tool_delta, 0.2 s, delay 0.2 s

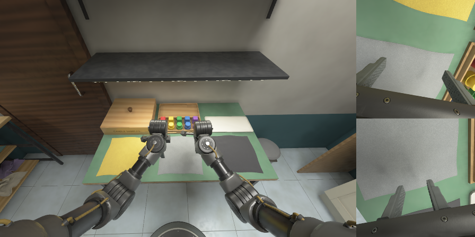R 110 669 417, 0 99 15, 0 -15 99, 43. L -84 664 421, 2 99 16, 0 -16 99, 110. Base. Head 0 46. Camera 1514, 0 72 70, 100 0 0

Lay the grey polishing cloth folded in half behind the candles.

R500500500 L495495504501502500500 B500500500 E500500
